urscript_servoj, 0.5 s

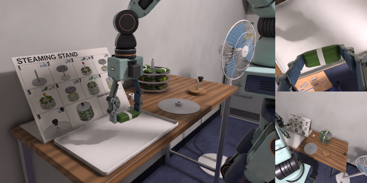R joints -50 45 -2 91 3 44 60, 394 411 98, 0 1 -100, -23 -97 -1, 89. Torso joints 403. Base. Camera 11 917 379, 53 -79 -31, -83 -56 1
servoj([-0.8726, 0.7928, -0.0415, 1.5834, 0.0474, 0.7604, 1.0398])
rq_move(91)
set_torso([0.403])
set_base([0.000, 0.000, 0.0000])

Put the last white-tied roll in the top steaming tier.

servoj([-0.7127, 0.6144, -0.0981, 1.7693, 0.0848, 0.7592, 0.9992])
rq_move(99)
